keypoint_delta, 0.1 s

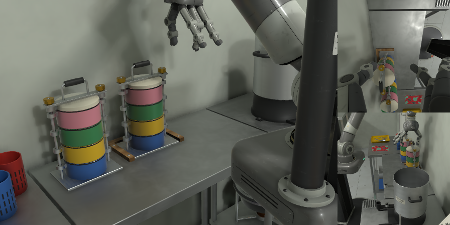R 39 226 1140, 1 100 -1, 57 -2 -82, 89, tips 0 -57 176, 30 122 159, 0 55 178, -30 124 157. Camera 559, -2 38 93, 100 4 0

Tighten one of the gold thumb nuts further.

R545494492496499506501501499t500499500i500504497m500500500r500500500
